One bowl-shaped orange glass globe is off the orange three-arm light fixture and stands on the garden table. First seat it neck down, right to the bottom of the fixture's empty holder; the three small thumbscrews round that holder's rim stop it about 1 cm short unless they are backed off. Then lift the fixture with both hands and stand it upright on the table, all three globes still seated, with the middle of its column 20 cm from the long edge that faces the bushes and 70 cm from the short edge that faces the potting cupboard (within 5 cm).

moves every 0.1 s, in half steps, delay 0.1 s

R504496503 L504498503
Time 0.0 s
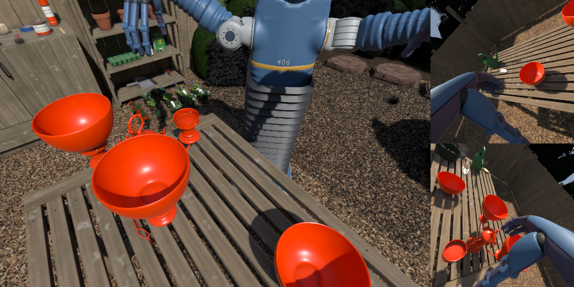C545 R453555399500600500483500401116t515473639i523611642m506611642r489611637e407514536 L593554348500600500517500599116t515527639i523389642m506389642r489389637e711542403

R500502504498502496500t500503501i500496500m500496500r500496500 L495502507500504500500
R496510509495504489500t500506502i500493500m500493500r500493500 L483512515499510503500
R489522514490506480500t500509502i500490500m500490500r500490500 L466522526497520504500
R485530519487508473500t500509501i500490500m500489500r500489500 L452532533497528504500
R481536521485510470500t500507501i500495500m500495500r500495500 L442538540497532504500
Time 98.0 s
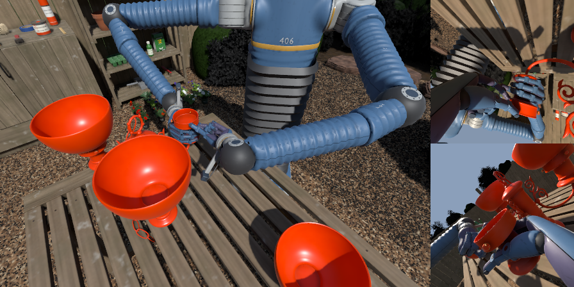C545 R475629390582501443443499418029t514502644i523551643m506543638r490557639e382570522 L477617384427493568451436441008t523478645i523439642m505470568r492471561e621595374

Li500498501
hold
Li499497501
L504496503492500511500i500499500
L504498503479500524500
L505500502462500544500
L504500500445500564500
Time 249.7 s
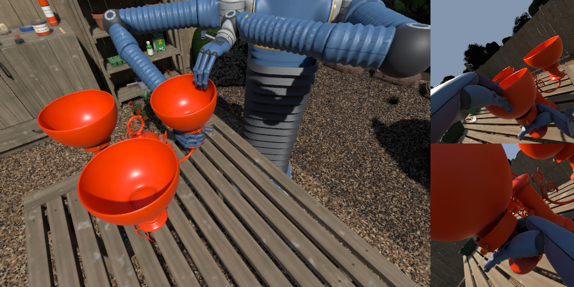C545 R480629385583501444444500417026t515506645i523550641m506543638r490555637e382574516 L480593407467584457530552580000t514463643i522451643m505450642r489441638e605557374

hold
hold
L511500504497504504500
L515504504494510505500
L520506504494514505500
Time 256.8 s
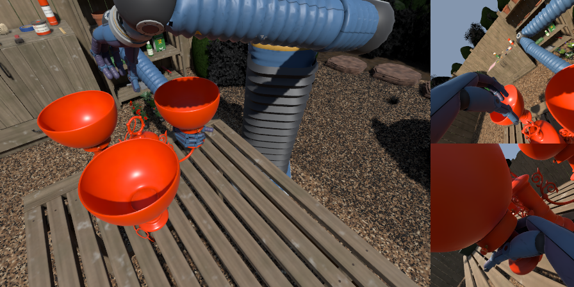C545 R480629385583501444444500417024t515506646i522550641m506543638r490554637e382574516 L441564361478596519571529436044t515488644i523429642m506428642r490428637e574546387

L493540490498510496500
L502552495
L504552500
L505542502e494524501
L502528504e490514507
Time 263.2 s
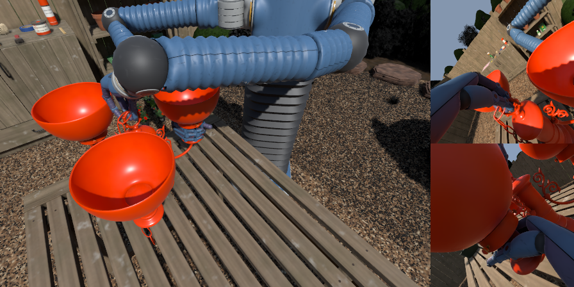C545 R480621384583501444444499417012t514517648i523550640m506540638r490552638e382572520 L440583358480596519570528434000t519463645i523453644m507461641r490446636e573555387

R504488504 L504458498
R504496504 L506466499
hold
hold
L506468499
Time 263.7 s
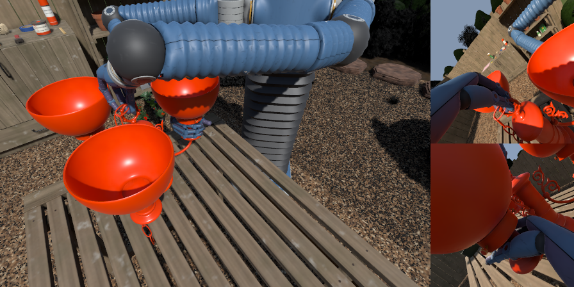C545 R480619384583501444444500417012t516517648i525549640m506540638r491551638e382571521 L440580358480596519570527434000t519463645i523453644m507461641r490447636e573554387

R505498506
R509498504 L510470497
R517500498 L519470493
R528500493i493479491m500501500 L529470486
R535500489499500498500 L538470481500498500500
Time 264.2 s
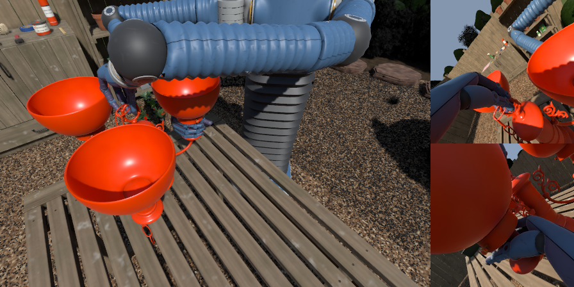C545 R481619384583501444444500417012t516517648i525549640m506540638r491551638e382571519 L441580358480596519570527434000t519463645i524453644m507461641r490447636e574554386

R542500486 L545470478
R547500483 L550468475
R555500479500500496500t504524498m500497498r499497500 L555468472503498501500e519492493
R558500478500498496500e510504421 L563468469503496501500e525492487
R564500475501498497500m500499499r499496499e513498413 L567470464500496500500e530494489
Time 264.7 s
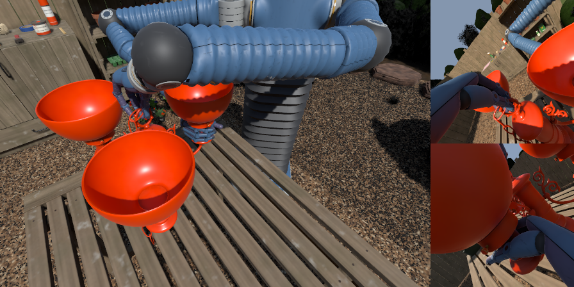C545 R491619379584501445445499416012t514517648i523550640m506540638r490552638e383572507 L451580352480596518571527435000t519463645i523453644m507461641r490447636e584555381

R569496472501498497500t504526499m500501501r499494498 L571466462
R572500470 L577468462500498500500
R576502469500498496500 L581470460502496499500e539496489
R580500467502498495500 L583468456502496499500
R581500466503498496500t504523498m499497498r499497499 L585468455501496502500e541494488
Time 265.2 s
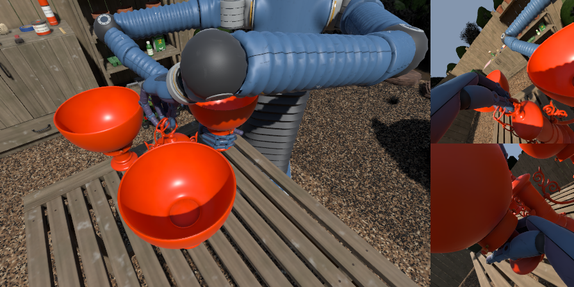C545 R507619370585501448448498415010t515520648i523550640m506540638r490551638e388571485 L469581342479596517573527437000t518463645i523453644m507460641r490447636e600557375

R583502465501496497500e541508399 L589470455501496502500e546504488
R584500462t503523498i495479491m500499499r500496499e547508396 L591468454e544502494
R586498462502498495500m500501501e549508402 L590464453500496500500e541496493
R587498463503498496500e552512407 L590466453e541494497
R587498463501498497500e555512410 L592470452502496499500e538496496
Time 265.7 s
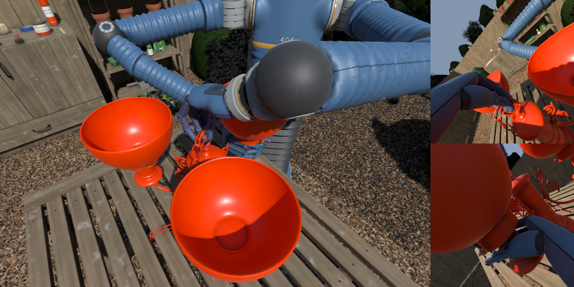C545 R530619359587501451451500413014t517516648i527549640m505540637r491551638e401571455 L492580329478596516575527440000t519463645i524453644m507460642r489447636e621559371

R585498464499498498500e559514412 L590470453502496499500e536494500
R585500464e561516416 L590470453e534496501
R583498465498500496500e564518421 L589468453500498500500e532494502
R581498466498498496500e564516426 L588468456500496500500e530494501
R578498468e564514430 L583470456e524494504
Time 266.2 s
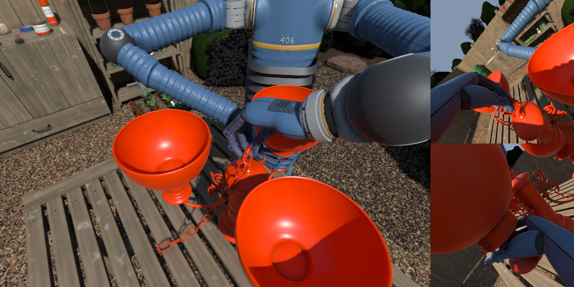C545 R551619348589501455455500411014t517515648i527549640m505540638r492552638e415571435 L515580317478596516577527443000t519463645i524452644m507460642r490447636e636559371

R576498469497500499500e564518435 L582470459500498500500e520494504
R572498469497500499500t500526498i491478490m500501500r498495498e563518442 L577468462500498500500e514492502
R568498470e561518447 L575468462500496500500e513492500
R565496474498500496500e558518451 L568468466e506492504
R560500477t504527499i494479491m500497498r499497499 L564470468502498499500e498482501
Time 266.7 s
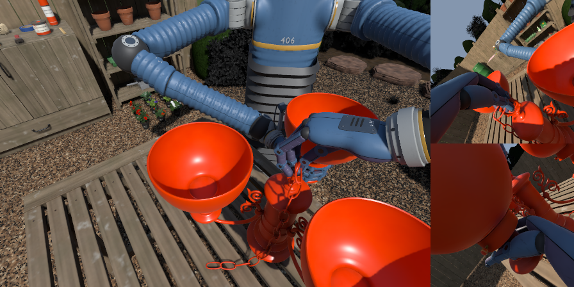C545 R569619339590501457457499410016t514514647i524550640m505541638r490552638e430572421 L534580307477596515579527446000t519463645i524453644m507460642r490447636e645560371

R555500479501500497500 L557468471502498499500e494480501
R547500483m500498499r499496499 L552468474e491484500
R542504486501500497500m500501500e527516482 L544470480e495500498
R535508489e534522479 L537476484500498500500e488504499
R527510491503500496500 L529478486e485492501
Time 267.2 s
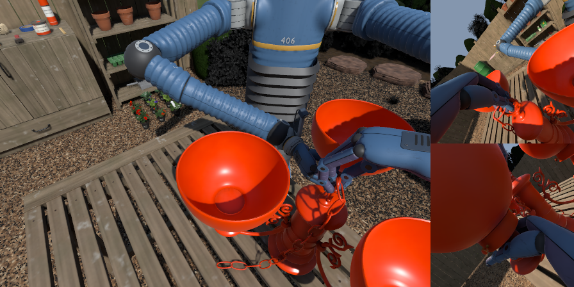C545 R581619333591501459459498409014t514516647i522550641m505540637r490552638e440574414 L547581300477596515580527447000t518463645i524453644m507460642r490447636e650560371

R519518497 L519484493e482490500
R508520503t505525499m500498499 L510486497e477496498
R503522505 L504488503e476502496
R501522506t505525498m500499500 L501488502e477500498
R501524506 L502490504e476502496
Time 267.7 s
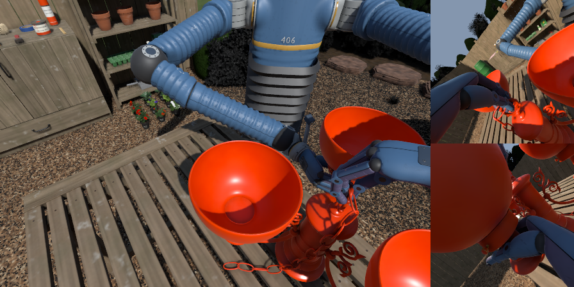C545 R584624331591501459459498409012t514518648i522550641m505539636r490552638e443577412 L550585298477596515581527448000t519463645i524452644m507460642r489447636e652561372

R501522506 L501490502e477502498
R503516505 L501484502e474500497
R501516506 L502486504e477502498
R501508506t505527499i497478491e505518502 L501482502e479508497
R500506504 L502482504e477498498
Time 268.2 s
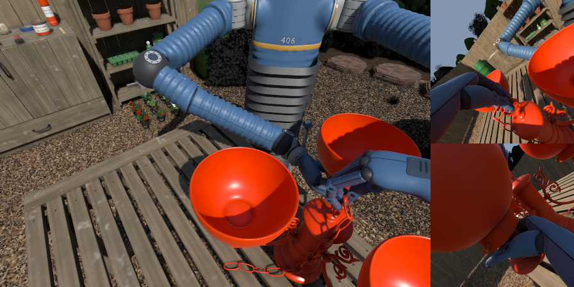C545 R585628331591501459459498409017t514513647i522551641m505540637r490552638e443580412 L550590298477596515581527448000t518463645i524452644m507460642r489447636e652564372

L502486504e477496498
L503490501e477496498
Ri500479492m501500500 L503492501e476502496
Le479500497
hold
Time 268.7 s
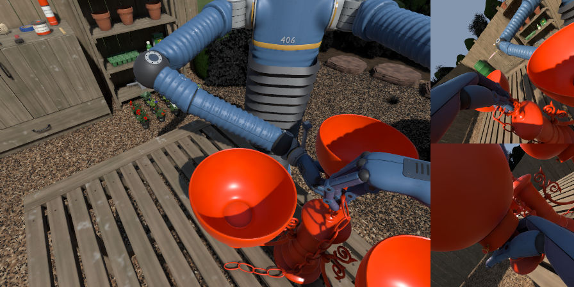C545 R584629331591501459459498409019t515512646i522551641m506540637r490552638e443581412 L549591299477596515580528447000t518462645i524452644m507460642r489446636e652564371

Rt503528500i495478491
hold
Rm499501501
Rt502528499i491479491m499498499r498497499
hold
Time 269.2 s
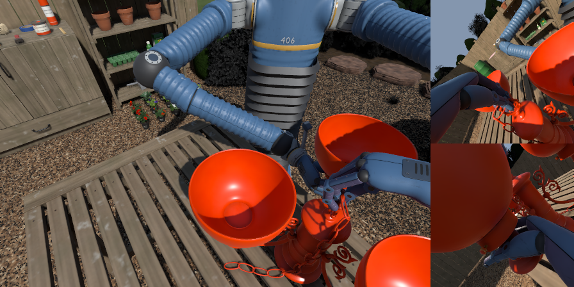C545 R584629331591502460460500409017t518513647i527550641m506540638r491552638e443580412 L549591299477596515580528447000t518462645i524452644m507460642r489446636e652564372

hold
Rt501528499i491478490m501500500
hold
hold
Ri497480492m499500500r500495498 L504490500
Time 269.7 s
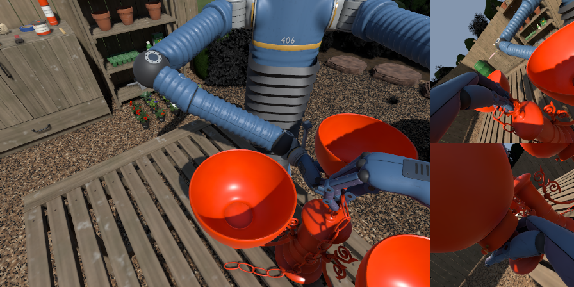C545 R585629332591501460460499409014t514515647i520550640m506539637r490552638e443580412 L549591299477596515580528447000t518462645i524452644m507460642r489446636e652564372

Rm499499499r500496499
Ri500481493
hold
Rt502525498r500495499
hold
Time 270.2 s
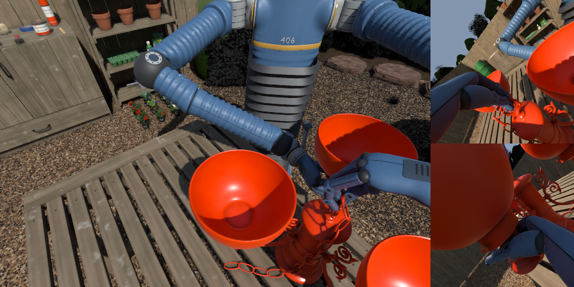C545 R585629331591501459459498409014t518516648i522551641m505539636r490552638e443581412 L549591298477596515580528447000t518462645i524452644m507460642r489446636e652564371

Rt500522499i497482493m500500501r499496498 L504510503t501465491i493524487m498509494
Rt500511500i499492497m500500501r500498499 Lt500485498i497511496m499504498r500501500
Rt501502501i500499500m500500499r500500499 Lt500501500i499500500m500499500r500499500
Ri501500500m500500499r500501500 Li499499500
Rt501502498i500500499m500501499 Lt499501500m500499500r500499500
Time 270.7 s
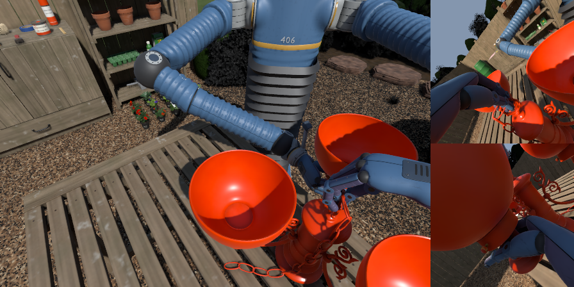C545 R585629332591501459459499409018t517513647i522553642m505540637r491553638e443581412 L549592298476596515580528448000t519463645i524450645m508459642r489445637e651565371

Rt500500497i500500499r500501500 Lt499501500i500500499m500498500r500499500
Rt500497498i500501500m500503500r500502500 Lt499503500i499499499m500497500r500498500
Rt500495499i500506500m500510501r499506500 Lt498508500i499494498m501491500r500494500
Rt499481498i500515500m500515502r498512499 Lt496515500i500490498m501486501r500491500
Rt499474495i500525499m500524504r498520499 Lt496518500i500489498m499484501r500488500
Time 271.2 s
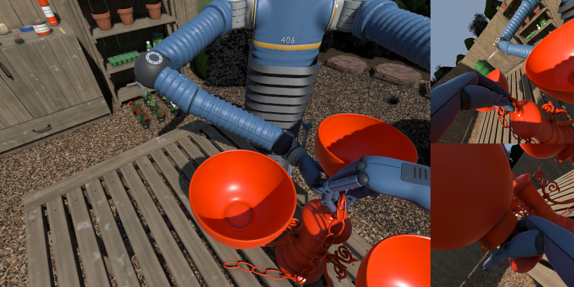C545 R585629332591501459459499409033t517504645i522558641m505547637r491559638e443581412 L550593298477596515581528448003t518468645i523446643m508454641r489440637e651565371

Rt499473494i500525500m501524504r498525497 Lt497514499i500491499m499487500r500488500
Rt499483496i501521501m501524503r499522499 Lt499511499i500492500m498487500r500489500
Ri501517501m501522502r500519500 L500494504t500510499i500491500m499488500r500489500
Rm500521501r501513501 Lt500510499i500492500m499489500r500491500
Rt500498499m500516500 Lt500506499r500495500
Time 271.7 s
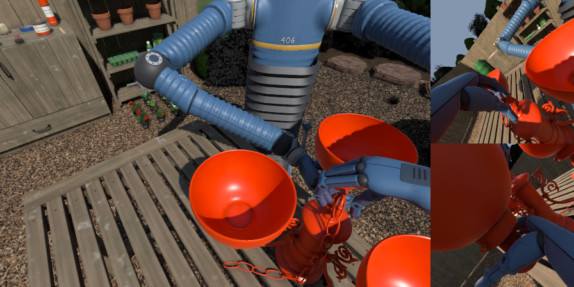C545 R585629332591500459459500409098t515474639i523593642m506583642r489592637e443581412 L550593298477596515581528447042t515489644i523431642m506432642r489422637e651565371

Lt500502500m500497500r500499500
Lt500499500i500499500r500501500
Lr500502500
Lr500503500
Lr500503500
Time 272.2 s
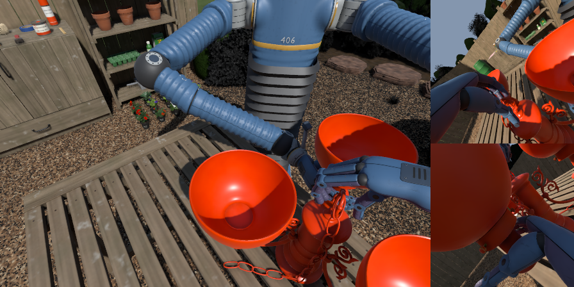C545 R585629332591500459459500409107t515473639i523596642m506596642r490597637e443581412 L550593298477596515581528447049t515491644i523427642m506427642r489420637e651565371

Rt500501500 Lr500503500
Rt500501501 Lr500503500
Rt500502501 Lr500503500
Rt500502501 Lr500503500
Rt500503501
hold
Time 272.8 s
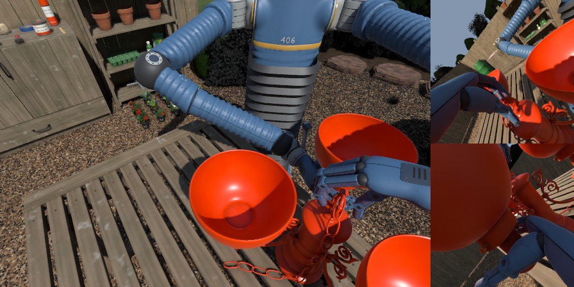C545 R585629332591500459459500409104t516477640i523596642m506596642r490597637e443581412 L550593298477596515581528447048t515491644i523427642m506427642r489426637e651565371

Rt499502501
Rt499502501
Rt500503501
Rt500503501
Rt500503500
Rt500503500
Rt500503500
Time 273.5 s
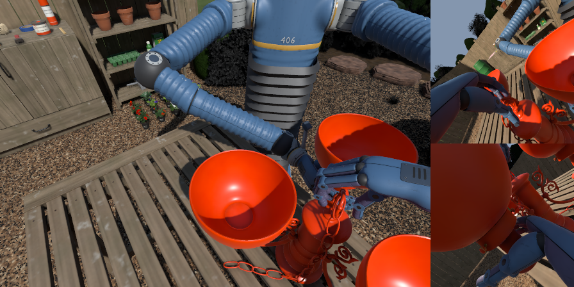C545 R585629332591500459459500409098t515482641i523596642m506596642r490597637e443581412 L550593298477596515581528447048t515491644i523427642m506427642r489426637e651565371

Rt500502500
Rt500502500
Rt500503500
Rt500503500
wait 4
R499496503 L499496503
L497496504
hold
R499496503
hold
hold
R490498507 L500484504
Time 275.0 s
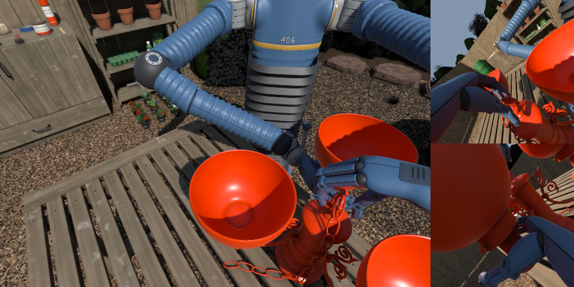C545 R584629332591500459459500409093t515487641i523596642m506596642r490597637e443581412 L549593298477596515581528447048t515491644i523427642m506427642r489426637e651565371

R478498513 L499468503
R464496518 L499448503
R455494522e465500524 L501438502e479468502
R448496526e457498530 L510428497e476460501
R443496529e453498537 L521420489e473460500
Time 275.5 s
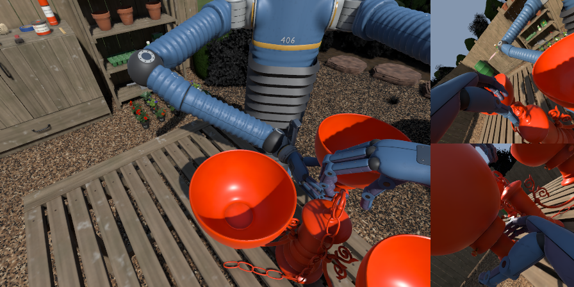C545 R577629336591500459459500409093t515487641i523596642m506596642r490597637e437581416 L550582298477596515581528448048t515491644i523427642m506427642r489426637e650561371

R433498531e445500546 L533414481e467458501
R424498536e437500554 L541412475e459454503
R417498539e433500563 L538426479e459460503
R417496539e433500567 L530444485
R429494533e446500558 L517468494
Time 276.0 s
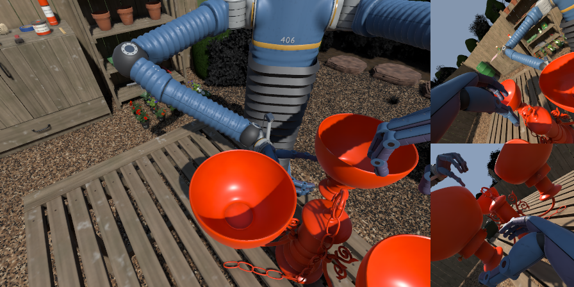C545 R555629345591500459459500409094t515487641i523596642m506596642r490597637e418579433 L559561292477596515580528447048t515491644i523427642m506427642r489426637e645547372

R448498526e464498540 L506488499
R473498513e483498520
Re495506507
L505498502
hold
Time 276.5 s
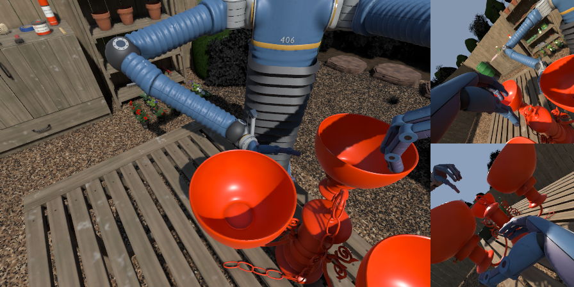C545 R548629348591500459459500409094t515487641i523596642m506596642r490597637e412579439 L559560292477596515581527447048t515491644i523427642m506427642r489426637e644546372

hold
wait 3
L506496504
R505496502
hold
hold
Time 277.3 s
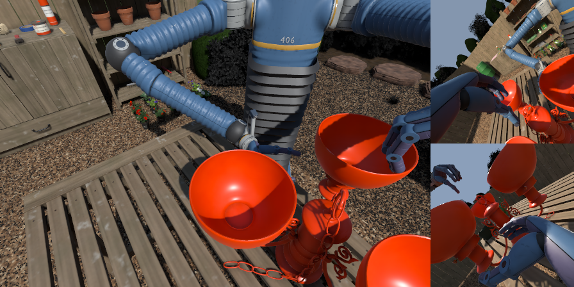C545 R548629348591500459459500409094t515487641i523596642m506596642r490597637e412579439 L560560292477596515581527448048t515491644i523427642m506427642r489426637e644546372

hold
hold
L504498503
hold
hold
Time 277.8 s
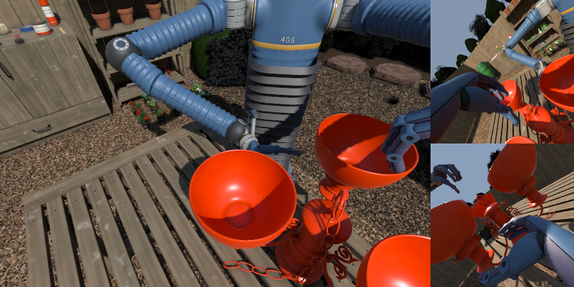C545 R548629348591500459459500409094t515487641i523596642m506596642r490597637e412579439 L560560292477596515581527447048t515491644i523427642m506427642r489426637e644547372

hold
hold
hold
hold
hold
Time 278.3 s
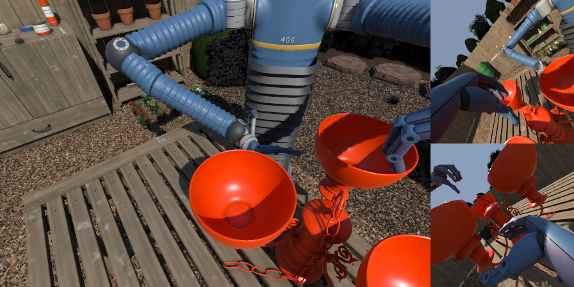C545 R548629348591500459459500409094t515487641i523596642m506596642r490597637e412579439 L560560292477596515581527447048t515491644i523427642m506427642r489426637e644547372

done
